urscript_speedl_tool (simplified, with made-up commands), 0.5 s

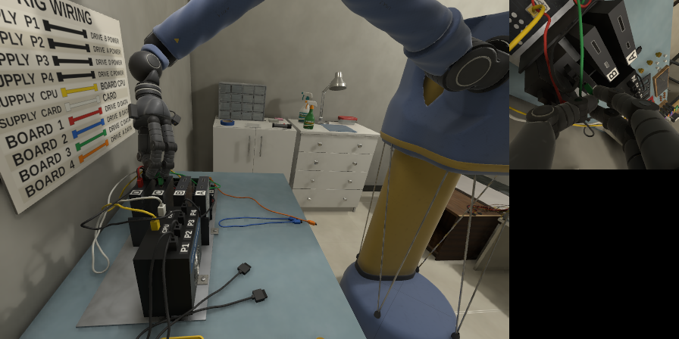R -216 236 489, 22 82 -53, 74 -49 -45, 0, tips 0 -6 175, 15 7 179, -15 3 177. Base. Camera 1231, 3 41 91, 100 -7 0

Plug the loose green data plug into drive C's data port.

speedl(in_tool([0.000, 0.000, 0.003, 0.00, 0.00, 0.00]), a=5)
rq_move(255)
set_thumb([0.000, 0.000, 0.000])
set_index([0.000, 0.000, 0.000])
set_middle([0.000, 0.000, 0.000])
set_base([0.000, 0.000, 0.000])
